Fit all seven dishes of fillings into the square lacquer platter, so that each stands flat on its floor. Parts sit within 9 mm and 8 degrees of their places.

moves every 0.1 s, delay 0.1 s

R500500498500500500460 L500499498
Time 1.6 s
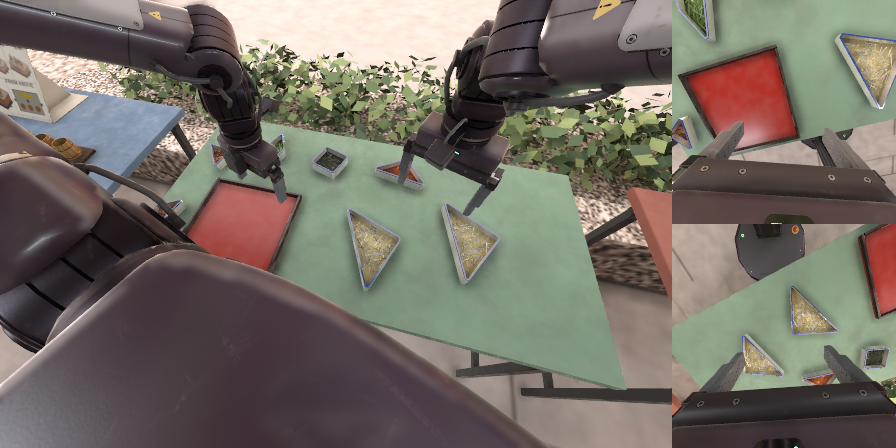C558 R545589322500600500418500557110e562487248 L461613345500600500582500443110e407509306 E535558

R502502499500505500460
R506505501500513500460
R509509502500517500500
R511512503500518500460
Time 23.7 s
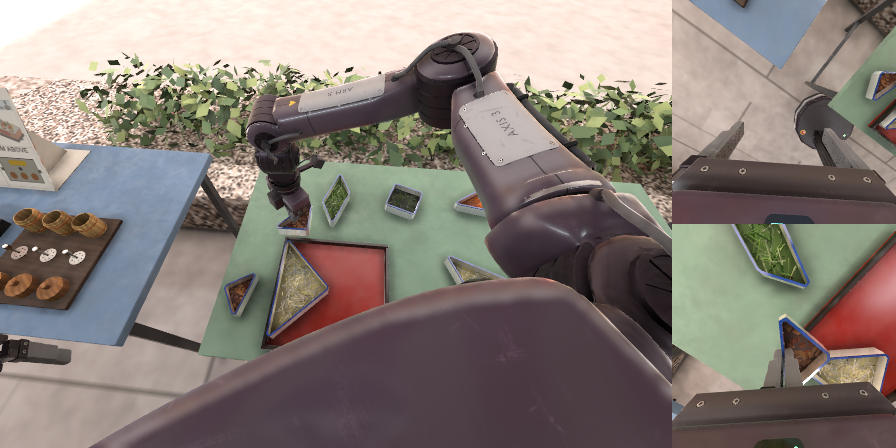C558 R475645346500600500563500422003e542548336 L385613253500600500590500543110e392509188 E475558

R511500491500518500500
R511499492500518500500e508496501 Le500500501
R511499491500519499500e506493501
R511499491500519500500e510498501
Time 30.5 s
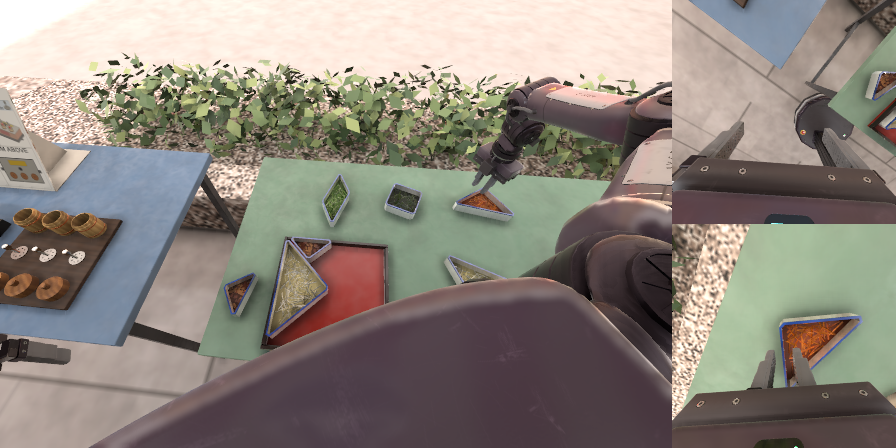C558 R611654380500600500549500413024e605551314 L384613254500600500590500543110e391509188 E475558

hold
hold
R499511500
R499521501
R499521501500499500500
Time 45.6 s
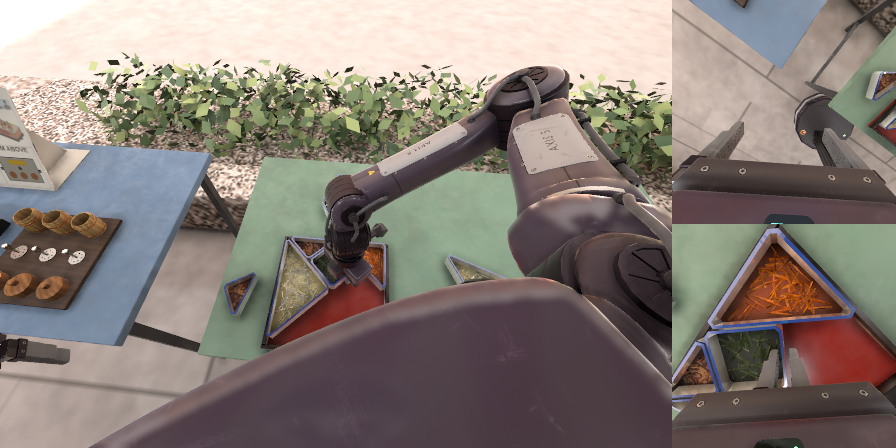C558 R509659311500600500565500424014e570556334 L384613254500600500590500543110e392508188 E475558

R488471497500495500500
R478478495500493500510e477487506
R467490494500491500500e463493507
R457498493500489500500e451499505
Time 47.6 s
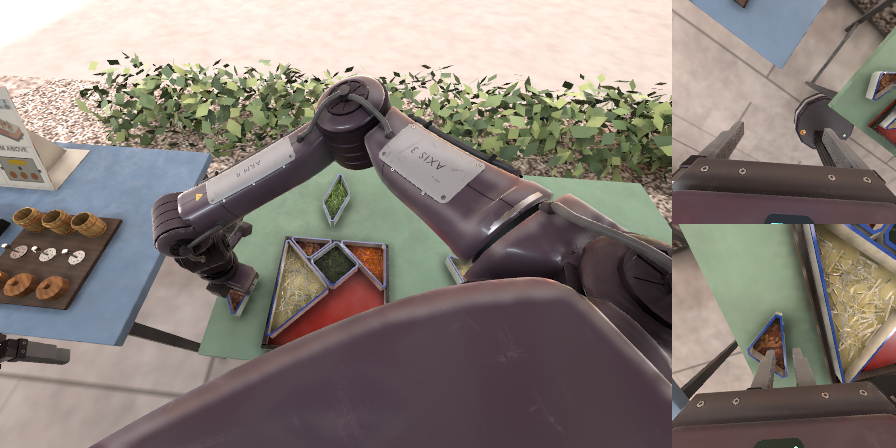C558 R447654300500600500595500469024e510554323 L385613254500600500590500543110e392508188 E475558

R502500499
hold
hold
hold
R501510500
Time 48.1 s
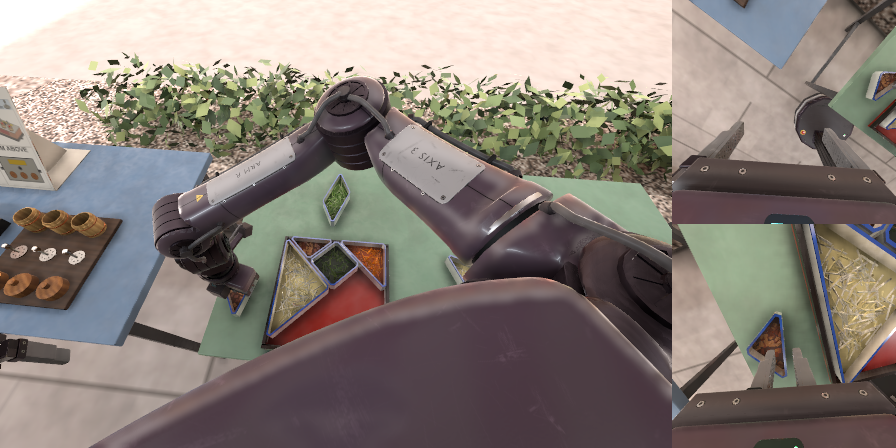C558 R447654300500600500595500469024e510555323 L385613254500600500590500543110e392508188 E475558

R502521500
R502521499
R502515499
R501508500
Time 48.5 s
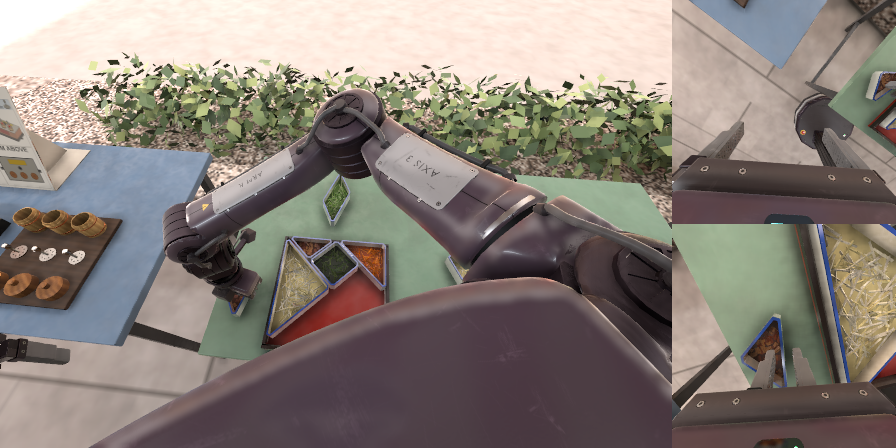C558 R447661299500600500595500469024e509559322 L385613254500600500590500543110e392508188 E475558

hold
R501500500
R501500500501499500476
hold
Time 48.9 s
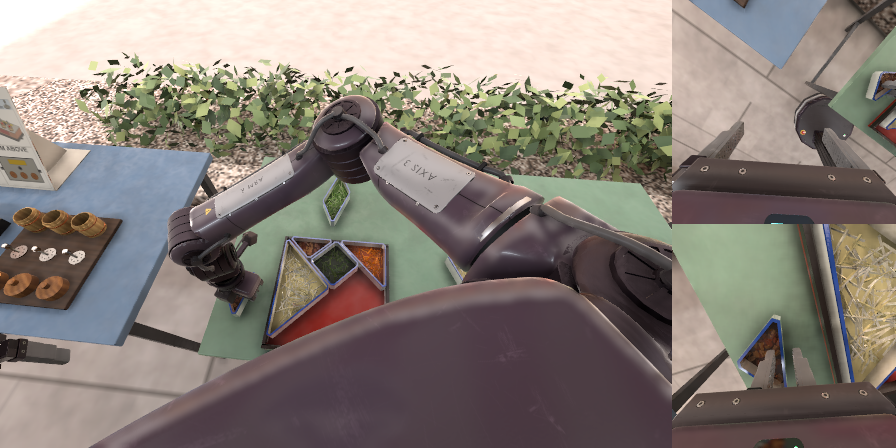C558 R447663300500600500595500469024e509560322 L385613254500600500590500543110e392508188 E475558

R501499500500500500500
hold
hold
hold
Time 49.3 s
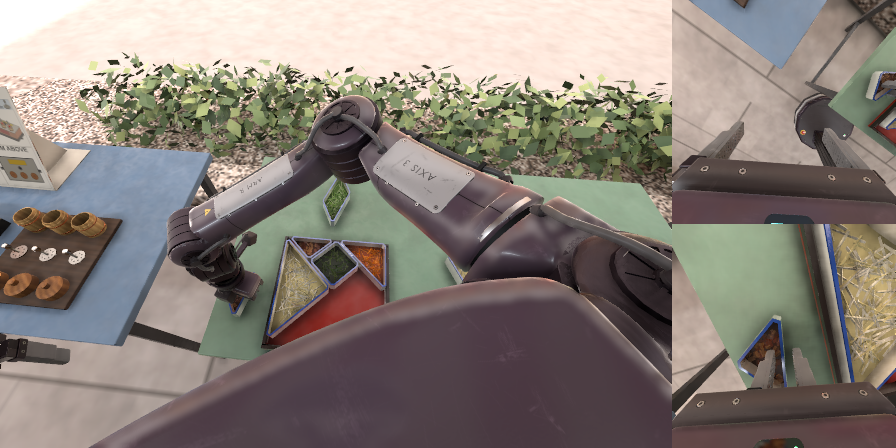C558 R447663300500600500595500469024e509560321 L385613254500600500590500543110e392508188 E475558

hold
hold
hold
hold
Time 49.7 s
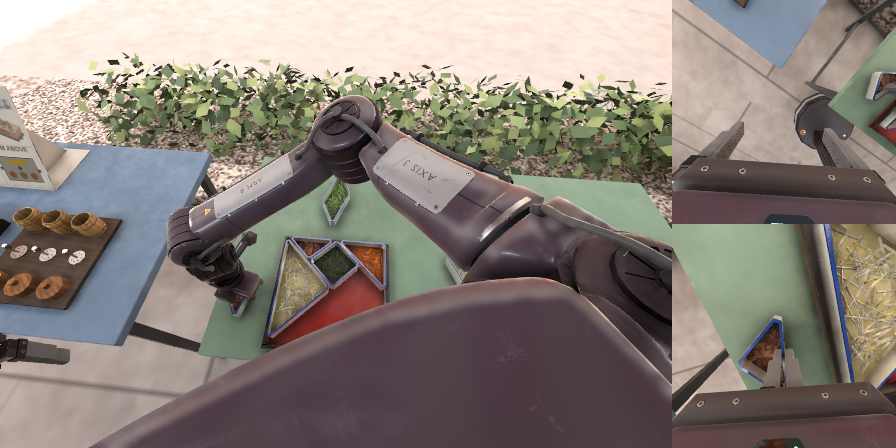C558 R447663300500600500595500469003e509560321 L385613254500600500590500543110e392508188 E475558

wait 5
R502499500
hold
hold
hold
R501486499
R502474499
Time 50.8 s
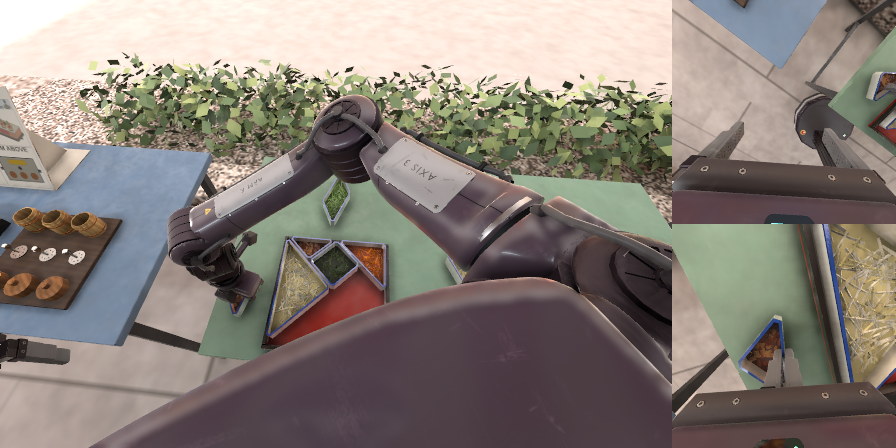C558 R447662300501600500595499469003e509560322 L385613254500600500590500543110e392508188 E475558

R508468500500499501500
R517467500500498500500
R528471500500497500500e521480514
R537479500500496500500e529483516
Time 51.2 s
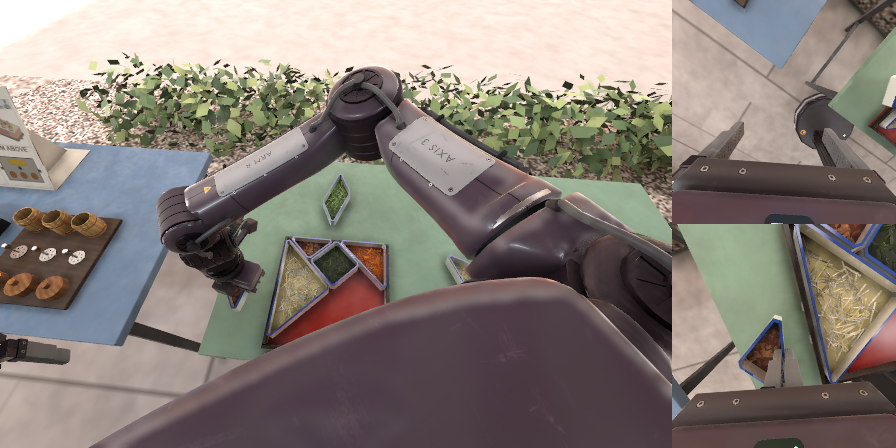C558 R452649300500600500596500471003e513553326 L385613254500600500590500543110e392508188 E475558

R544489500500496500500e535489516
R548497500500496500500
R550499500500496500500
R550500500499496499500
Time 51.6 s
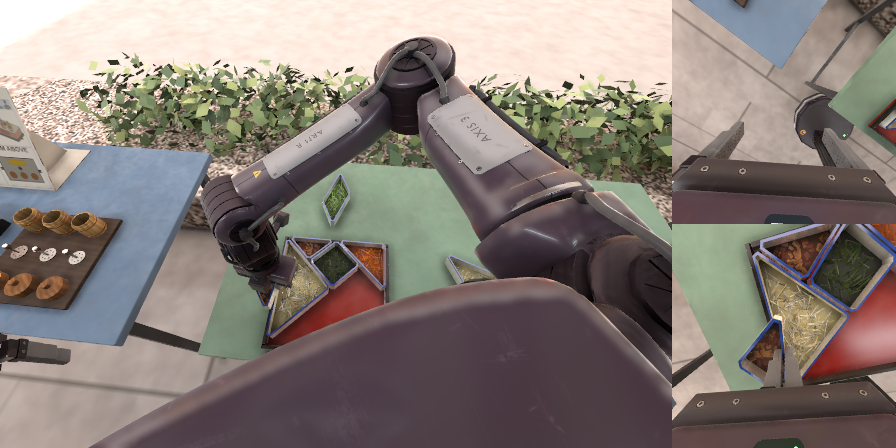C558 R471645300499600501597501477003e528548333 L385613254500600500590500543110e392508188 E475558

R550500500499496499500
R550500500500496500500
R550500500500496500500e545494502
R550500500500496500500
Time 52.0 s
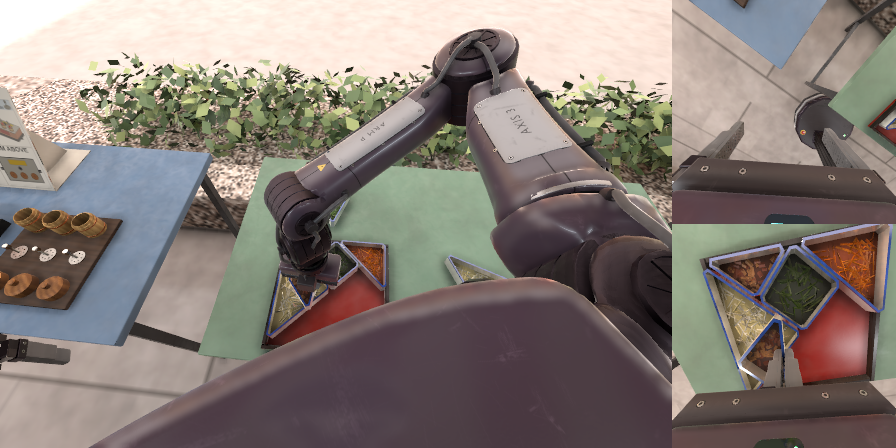C558 R493645300500600500599500483003e548547336 L385613254500600500590500543110e392508188 E475558

R546503500500496500500
R541507500500496500500
R532510500500497499500
R522511499500498499500
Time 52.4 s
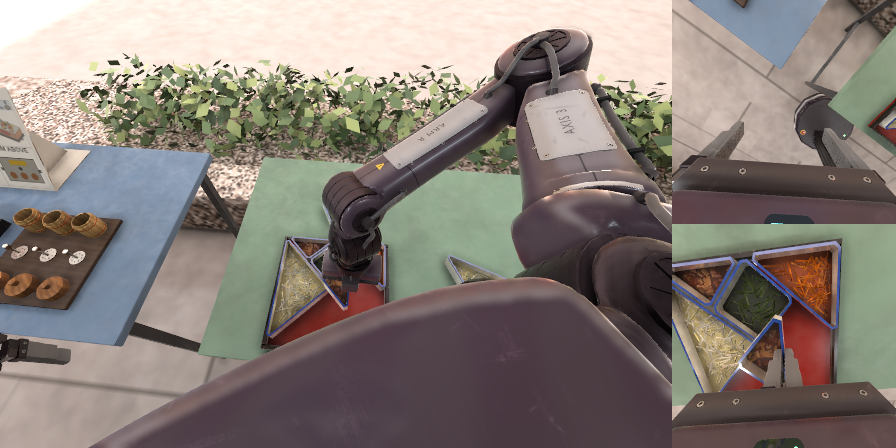C558 R512647301500600500599500489003e568546335 L384613254500600500590500543110e391508188 E475558

R511507499
R504501500501499500500
R501499500
hold
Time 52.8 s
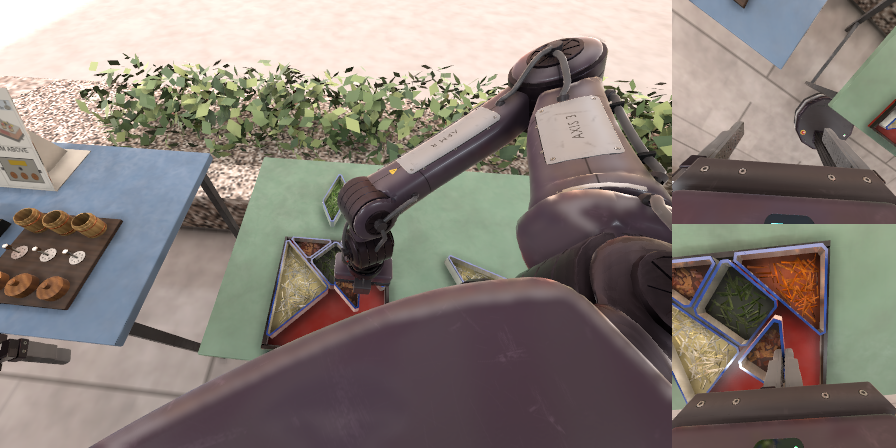C558 R516650301500600500600500491003e573548333 L384613254500600500590500543110e391508188 E475558

hold
hold
R500507499
R500515499499500501500
R501519499
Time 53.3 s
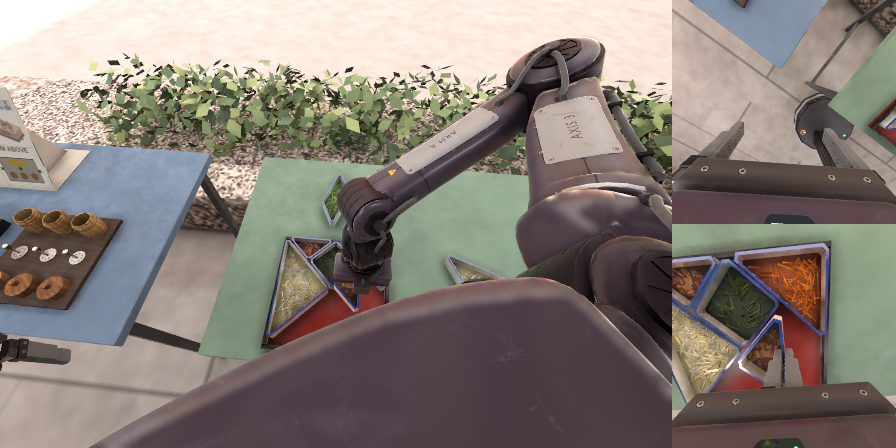C558 R516651301500600501600500491003e572549334 L384613254500600500590500543110e391508188 E475558

R501520499e496508501
R501516499e495507500
R501511500e497506499
R501506499
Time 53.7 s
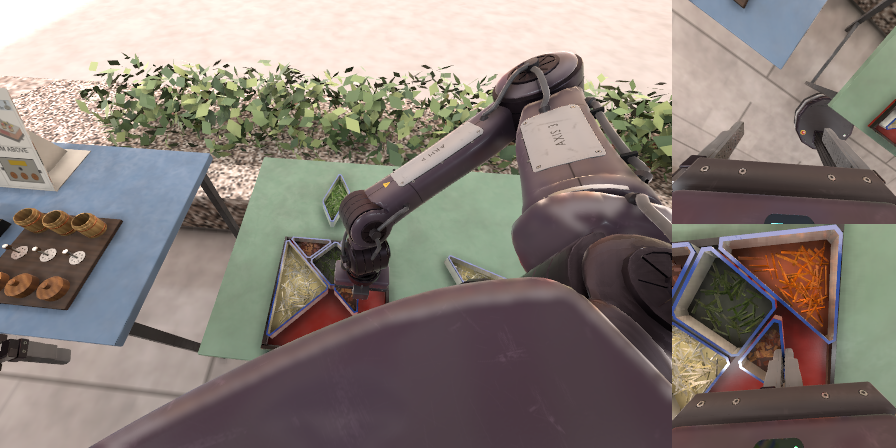C558 R516659301500600500600500491003e571553334 L384613254500600500590500543110e391508188 E475558

hold
hold
R500500499500500500511
hold
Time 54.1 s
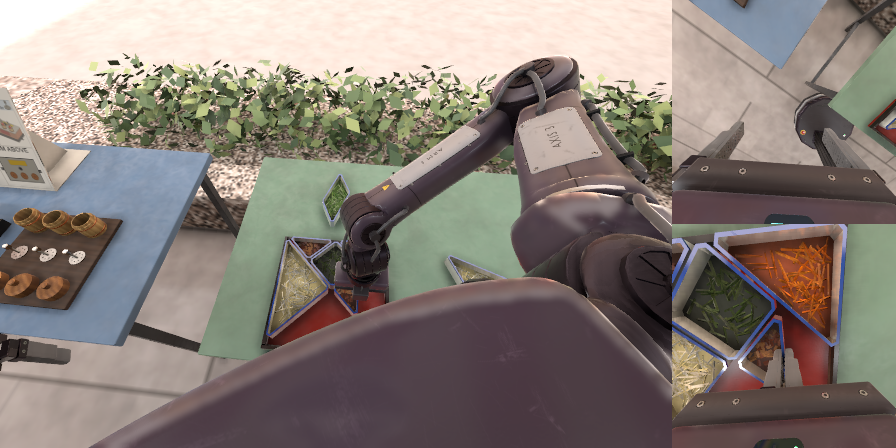C558 R516661301500600500600500491003e571554334 L384613254500600500590500543110e391508188 E475558

hold
hold
R501500500
hold
R501492499
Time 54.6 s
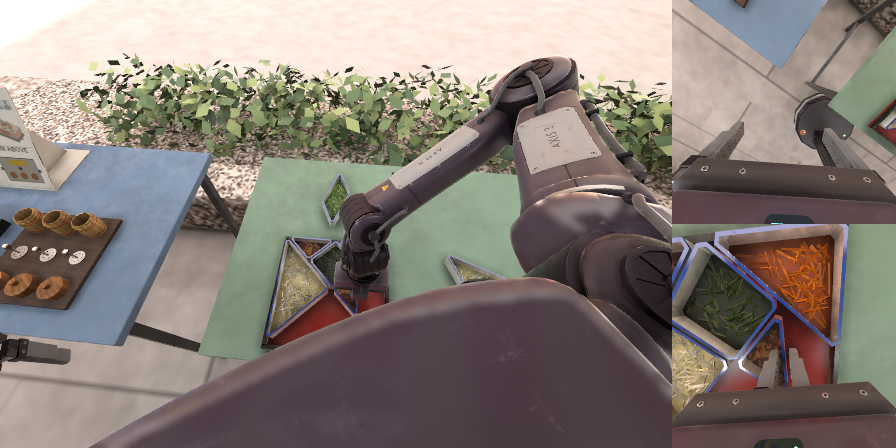C558 R516661301500600500600500491014e571554334 L384613254500600500590500543110e392508188 E475558

R501479499
R500472504500501500500
R499471511500503500500
R499478521500504500510
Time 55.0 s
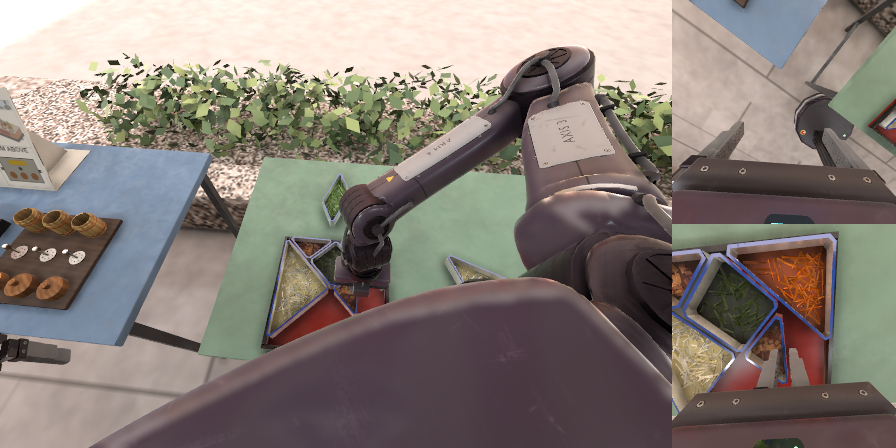C558 R516653301500600500600500491014e573550333 L384613254500600500590500543110e392508188 E475558

R498489532500505500500
R497498541500506500500
R497500546500506500500e504494498
R497500548500506500500e498493500
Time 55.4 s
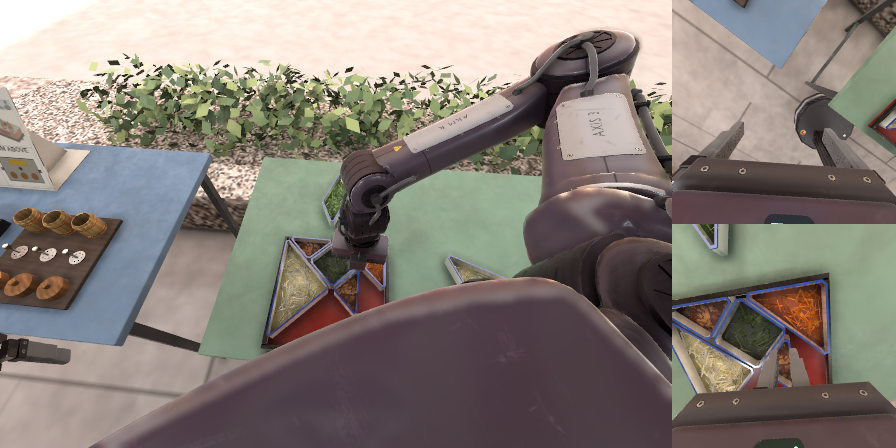C558 R514647315500600500599500483020e578545332 L384613254500600500590500543110e391508188 E475558

R496500550501506500500
R496500550501506500500
R496500549500506500500
R496499549500506500500
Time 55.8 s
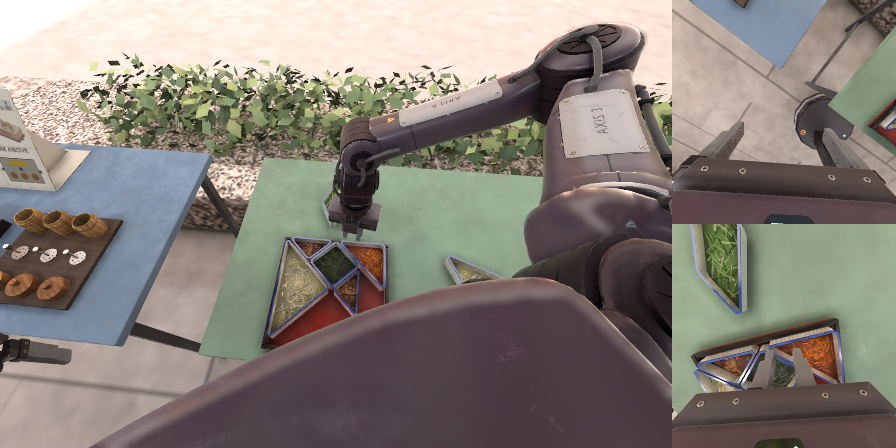C558 R512648337500600500597500474024e577544332 L384613254500600500590500543110e391508188 E475558

R496499549501507500500
R496503547501507500500
R497510543500506500500e478505506
R498514536500505500500e479507506
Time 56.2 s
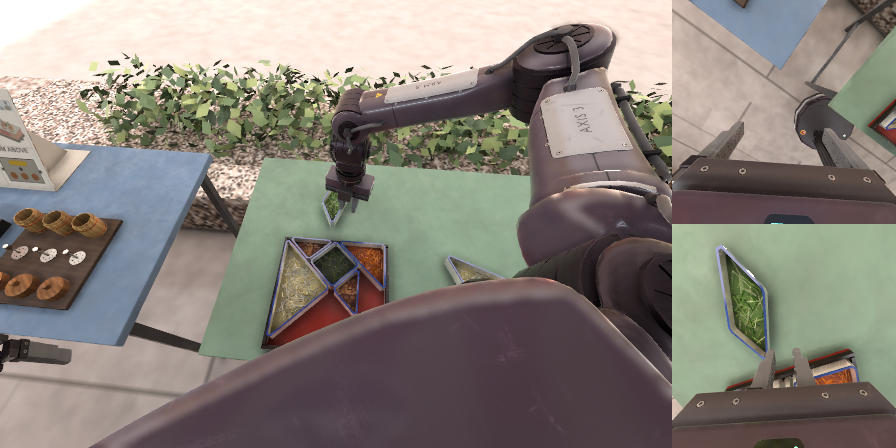C558 R510648356500600500594500466024e571545334 L384613254500600500590500543110e391508188 E475558

R499514527501505500500e482508504
R499510516
R500505506501502500500
hold
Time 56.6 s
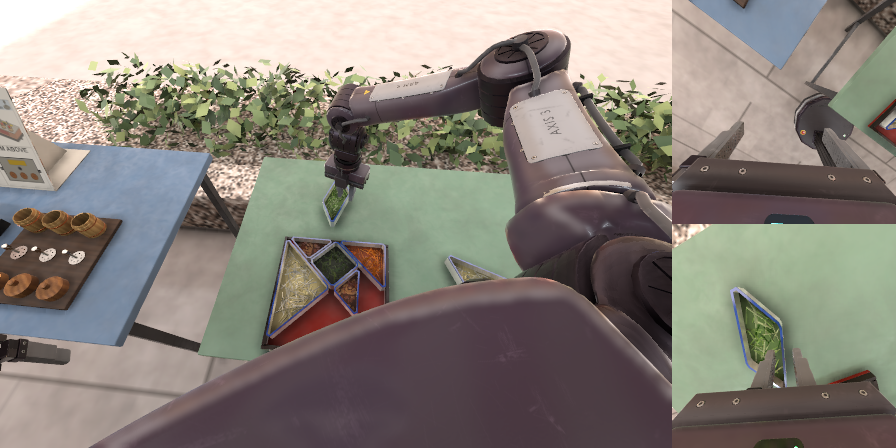C558 R509654371500600500591500458024e563547335 L385613253500600500590500543110e392508187 E475558

R501499499
hold
R501505499
R500516499
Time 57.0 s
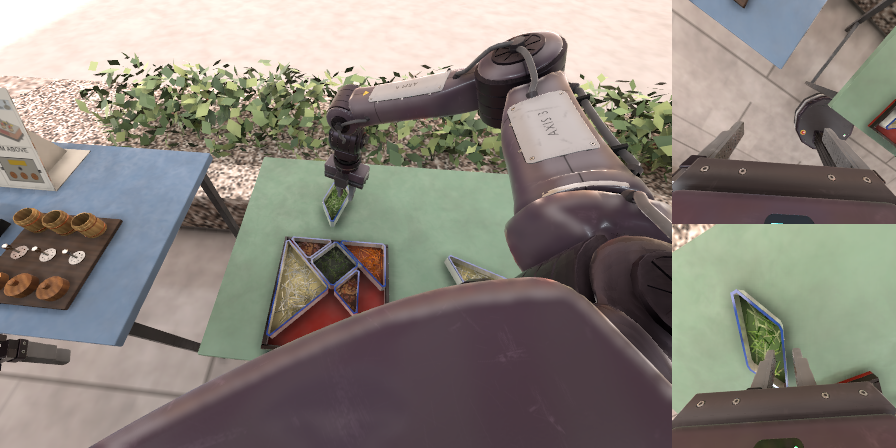C558 R509654372500600500590500457024e563548336 L385613253500600500590500543110e392508188 E475558

R500521499
R501519499
R501512500
hold
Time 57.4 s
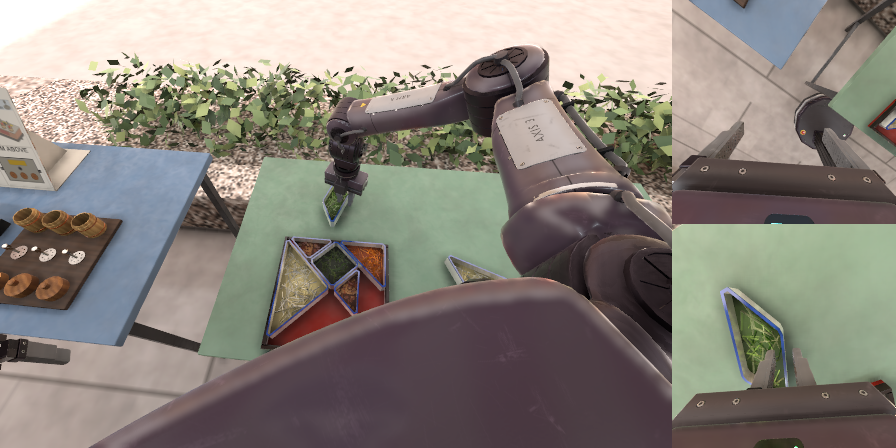C558 R509662371500600500590500457024e560552336 L385613253500600500590500543110e392508188 E475558

R501500499
R501500499500500501476
hold
R500500499500500500500
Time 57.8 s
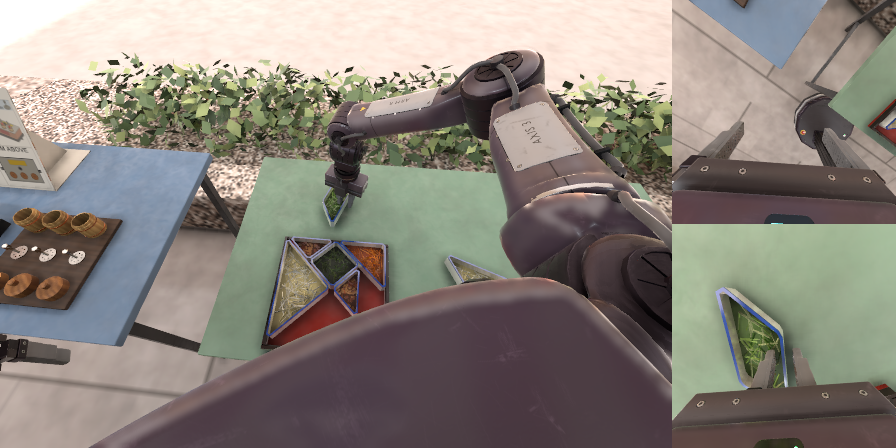C558 R509663372500600500590500457024e560553336 L385613253500600500590500543110e392508188 E475558

R500499499
hold
hold
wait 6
R500482499
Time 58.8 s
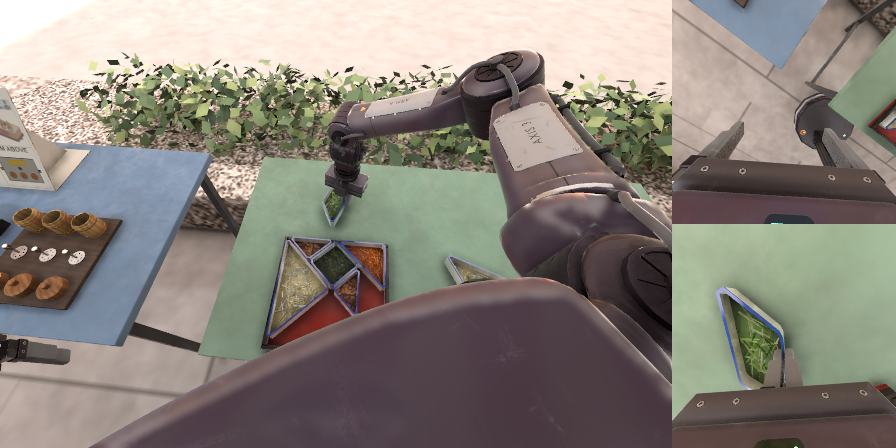C558 R509663371500600500590500457003e560553336 L385613253500600500590500543110e392508188 E475558

R500465499
R500457500
R501461499
R500475499
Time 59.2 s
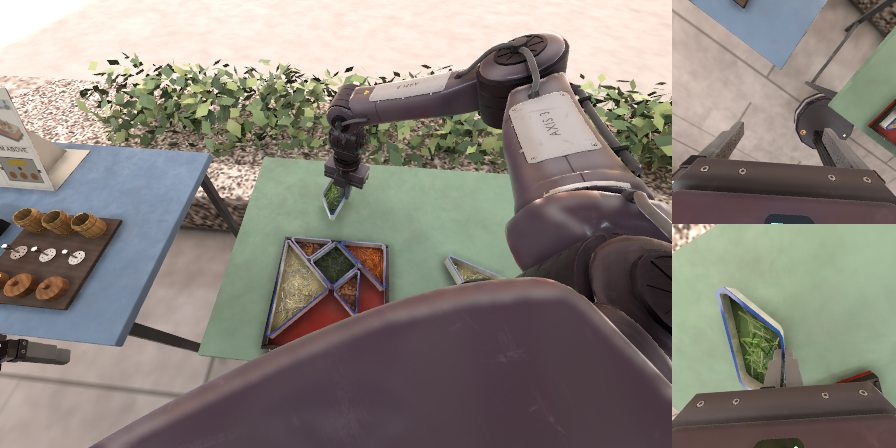C558 R509651371500600500590500457003e564547335 L385613253500600500590500543110e392508187 E475558

hold
R501499500
hold
hold
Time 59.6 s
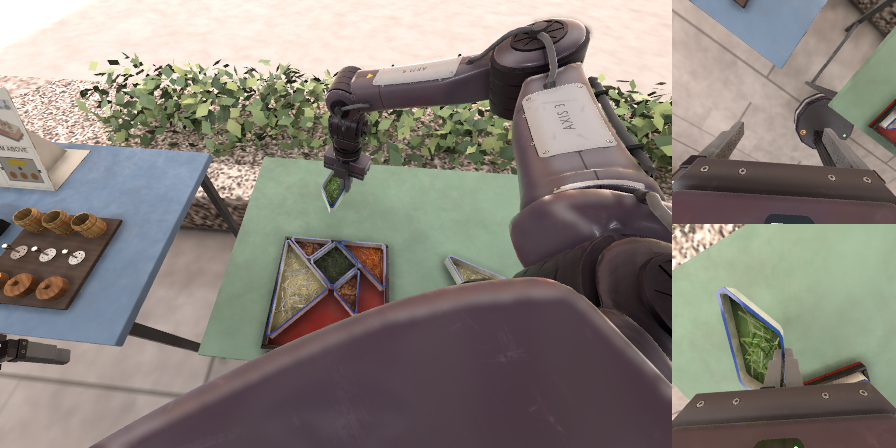C558 R509645371500600500590500457003e565544335 L385613253500600500590500543110e392508188 E475558

hold
B496501498
B486504494
B472508488
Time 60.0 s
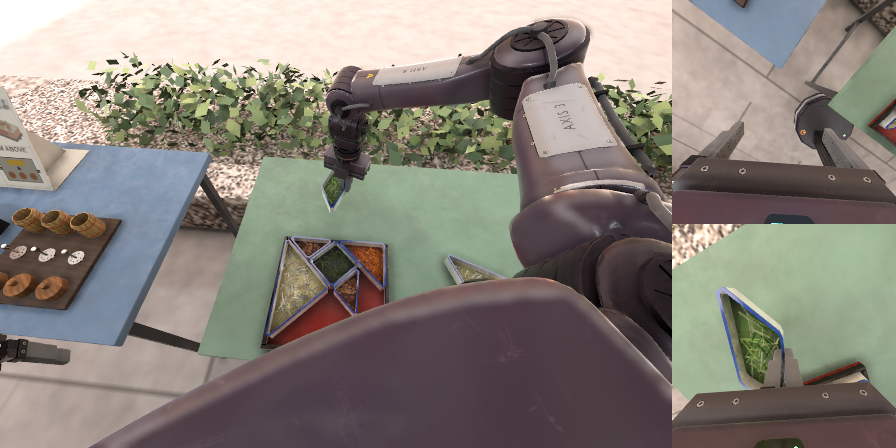C558 R509646371500600500590500457003e565544335 L385613253500600500590500543110e392508187 E475558

B459512483
B450515479
B446516477
B447515477
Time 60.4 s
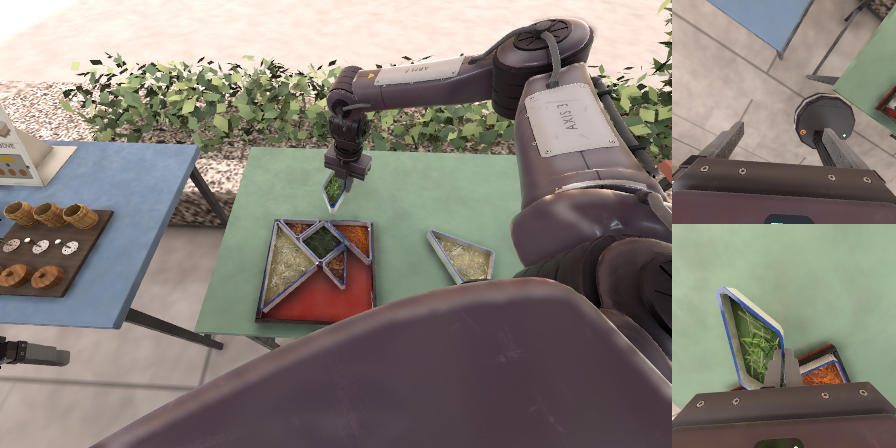C558 R509645371500600500590500457003e564544339 L385612253500600500590500543110e392508189 E475558

B453514480
B464511484
B478506490
B492502496
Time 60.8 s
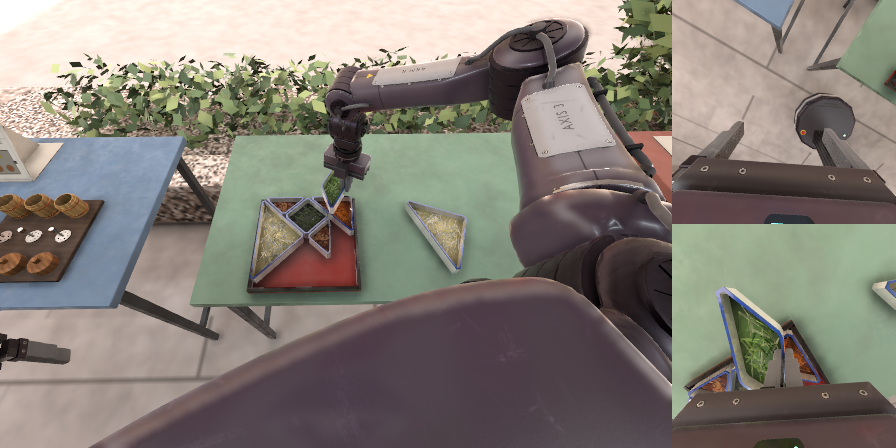C558 R509645372500600500590500457003e564544338 L384613254500600500590500543110e391508190 E475558

hold
hold
hold
hold
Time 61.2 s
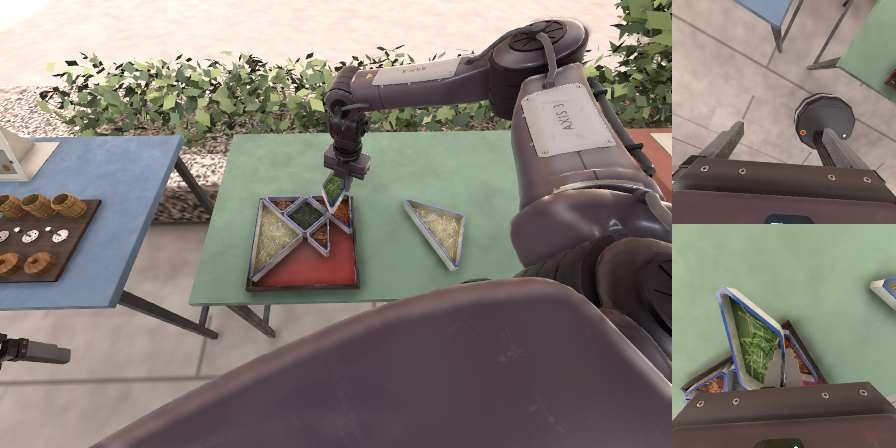C558 R509646371500600500590500457003e565544334 L384613253500600500590500543110e392508187 E475558

R501497497
hold
hold
hold
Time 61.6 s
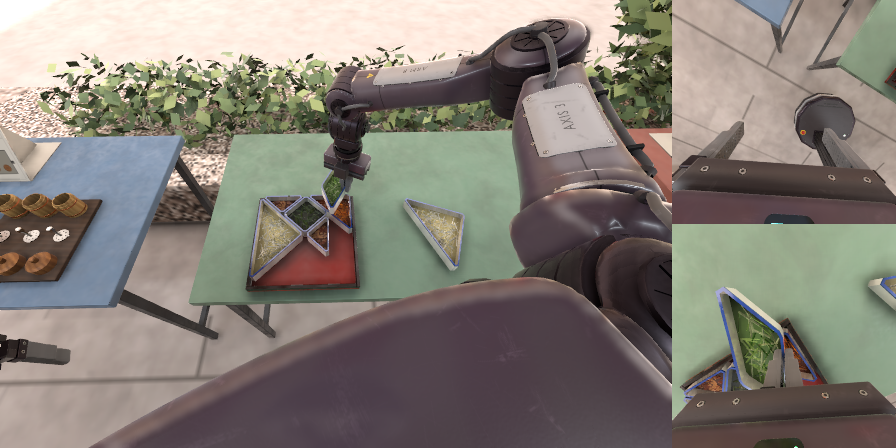C558 R509645372500600500590500457003e565544335 L384613254500600500590500543110e392508188 E475558

hold
R503498485500494500500
R504497471500489500500
R505497462501487501500
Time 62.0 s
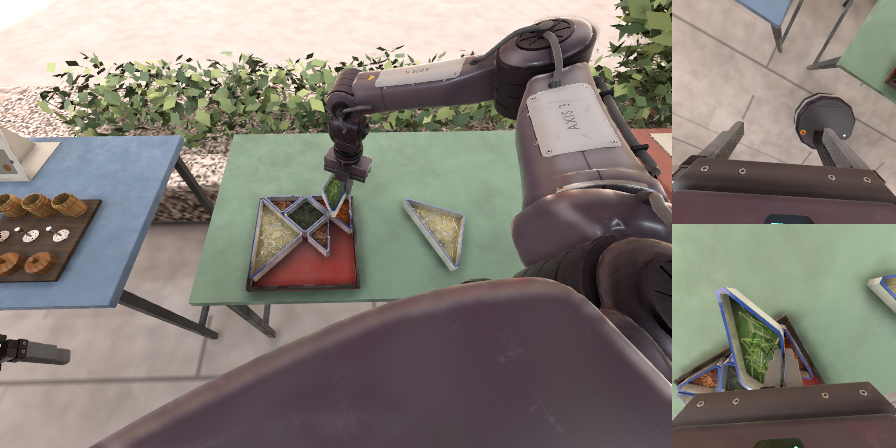C558 R509645369500600500592500461003e567544334 L385613253500600500590500543110e392508187 E475558

R506498457500487501500
R507499454500487500500
R506500455500487500500e514497495
R505503459500487500500e508497497
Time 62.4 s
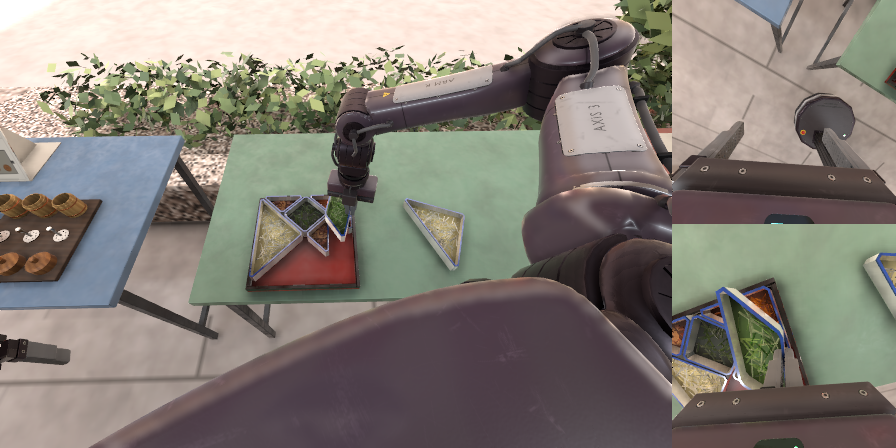C558 R512645349500600501598500482003e575543332 L384613253500600500590500543110e392508188 E475558

R505506463500488500500
R505510471499489500500
R504511479499491500500
R502506489500495501500
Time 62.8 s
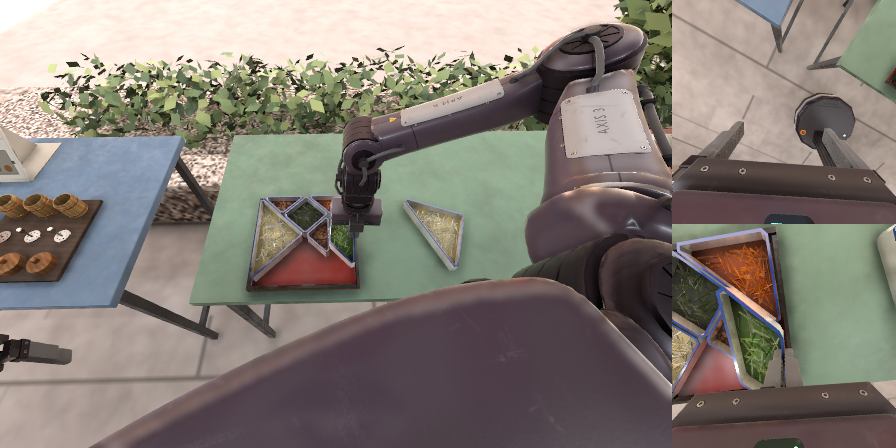C558 R514649335500600500600500500003e578544332 L384613254500600500590500543110e391508188 E475558

hold
R500499499
hold
hold
hold
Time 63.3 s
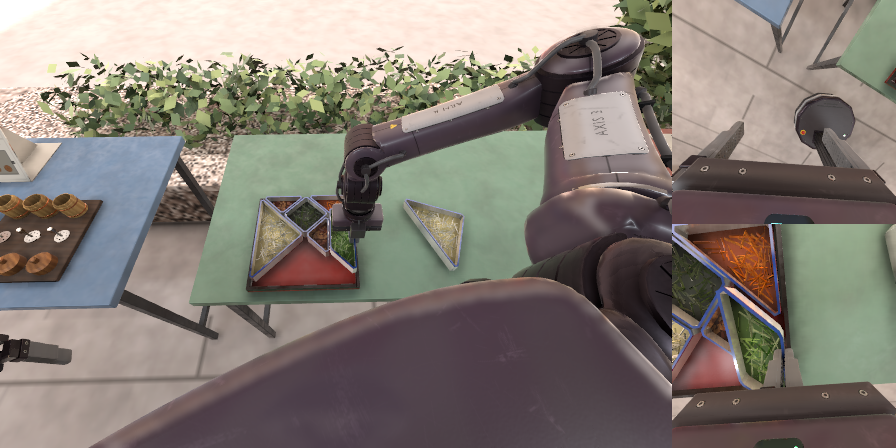C558 R514650333500600500600500503003e579545331 L384613254500600500590500543110e391508188 E475558

hold
R500500500
hold
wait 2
R501506499
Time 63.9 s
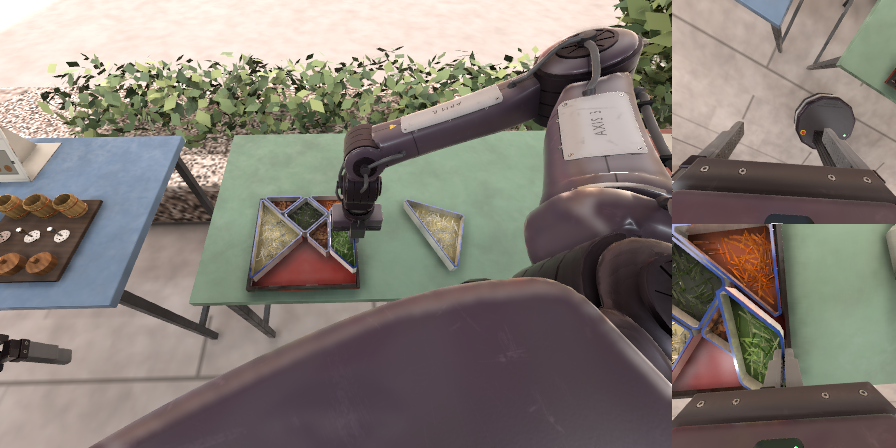C558 R514651333500600500600500503003e578545331 L384613254500600500590500543110e391508188 E475558

R501514498500500500500
R501519499
R501519499
R501515499
